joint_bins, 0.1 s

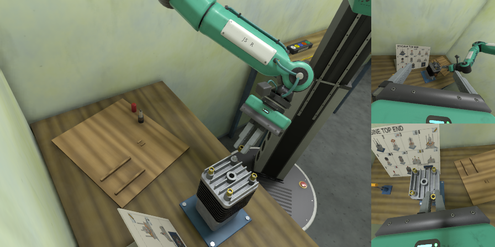R joints 44 55 -93 125 6 -89 -67, 447 -288 258, 55 -31 -77, -49 -87 0, 11. L joints 26 33 -21 112 -88 66 -24, 556 102 521, 18 -92 -34, -91 -29 29, 110. Torso joints 934. Camera 889 -359 754, -68 -12 -72, -29 95 11

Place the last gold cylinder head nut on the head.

128 128 128 125 129 131 127 18 128 128 128 128 128 128 128 255 128
